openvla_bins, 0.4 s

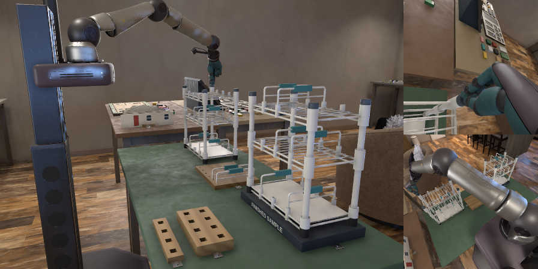R 58 -294 1740, 2 97 24, 11 -25 96, 0, tips 15 43 124, 25 51 126, 6 50 125, -10 40 63, -21 38 54. Base. Camera 481, -1 -97 -23

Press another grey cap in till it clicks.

127 129 128 128 128 128 0 128 128 128 128 128 128 128 128 128 128 128 128 128 128 128 128 128 128
